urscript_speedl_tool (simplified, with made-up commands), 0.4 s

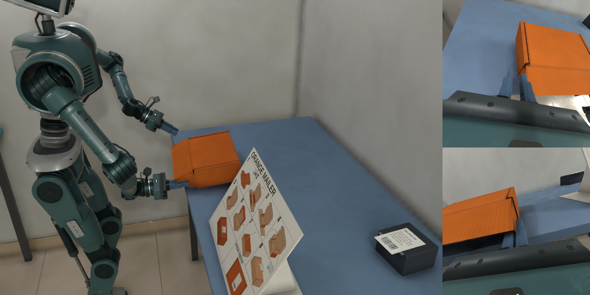R -150 841 1304, 99 -3 15, 15 2 -99, 2. L -215 769 1598, 85 53 -5, -4 -2 -100, 16. Base. Camera 1649, -1 47 88, 100 2 0

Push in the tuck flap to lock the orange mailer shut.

right: speedl(in_tool([0.000, 0.000, 0.000, 0.00, 0.00, 0.00]), a=5)
right: rq_move(254)
left: speedl(in_tool([0.151, 0.134, 0.110, -0.06, -0.82, -0.55]), a=5)
left: rq_move(218)
set_base([0.000, 0.000, 0.000])
